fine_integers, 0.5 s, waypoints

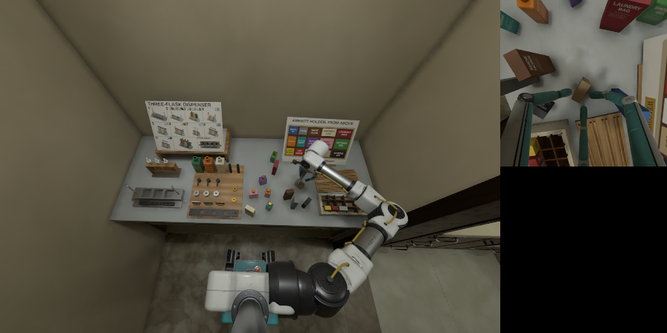R 558 -296 87, -2 0 -100, 77 -63 -1, 36, tips 0 -34 200, 17 10 200, -17 10 200. Base. Camera 55 -6 1100, 50 2 -87, 3 -100 0
55755,-29635,8666,-28334,-13424,218,3586,0,-3371,19967,1672,1007,19990,-1705,999,19973,0,0,0

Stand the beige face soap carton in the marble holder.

55960,-29465,5275,-28500,-13303,17,3582,0,-3345,19912,1748,1064,19976,-1685,1075,19958,5,-20,3
